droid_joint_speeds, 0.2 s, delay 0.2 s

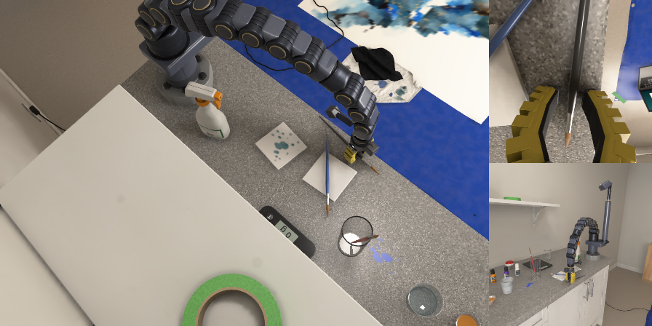R joints -8 26 -5 12 2 18 26, 514 142 16, 1 0 -100, 14 99 0, 25. Camera 703 -276 1046, -35 18 -92, 71 70 -13

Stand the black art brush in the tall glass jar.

[0.00, -0.02, 0.00, 0.01, 0.03, 0.00, -0.03, 0.83]
